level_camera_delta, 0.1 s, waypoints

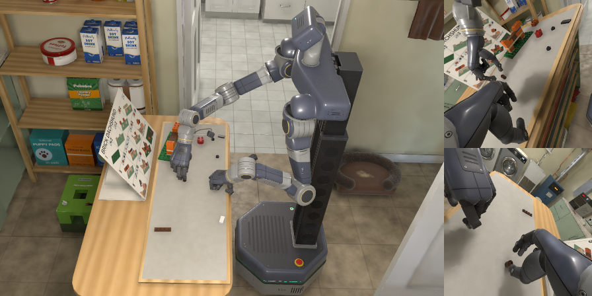R -102 1334 1296, 0 100 0, -26 0 -97, 26, tips 15 26 124, 24 67 125, 6 67 125, -10 40 66, -22 39 60. L 52 1356 1231, 0 100 0, 82 0 -57, 23, tips 16 -20 106, 17 -73 107, 6 -43 74, -10 -40 66, -21 -39 59. Base. Camera 2253, 3 67 74, 100 -4 0

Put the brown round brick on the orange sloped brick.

R500500501500500500501t500500500i500500500m500500500r500500500l500500500 L500500500500499500499t500499501i500500500m500500500r500499499l500500501 B500500500
